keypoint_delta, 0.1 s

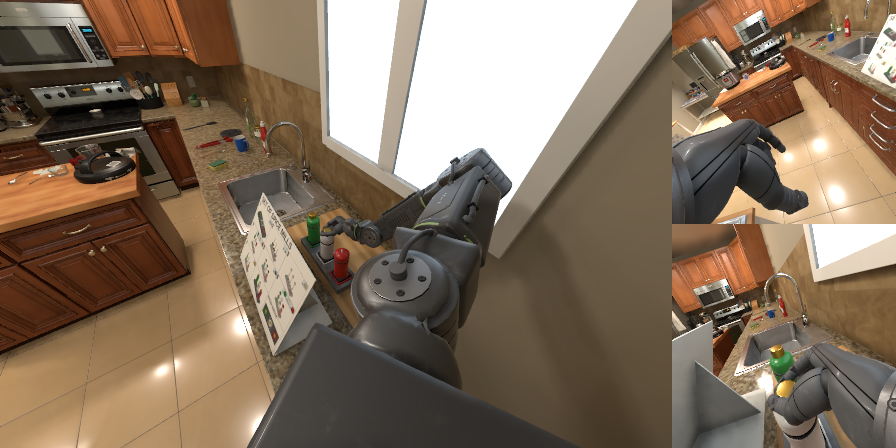R -42 535 560, -86 52 -4, -5 -1 100, 1, tips 16 26 103, 15 40 102, 5 40 53, -8 35 47, -18 35 43. L -486 369 -240, 18 97 18, 71 0 -71, 37, tips 12 -5 104, 13 -73 106, 5 -37 62, -9 -34 55, -18 -33 50. Base. Head -65 42. Camera 1621, 0 67 75, 100 0 0

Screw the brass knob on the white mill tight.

R499500479501502550509502540t501532484i505478485m500498501r500500500l500500500 L500500500503499497497499503t500501500i500499500m499501500r500500500l500500500 B500500500
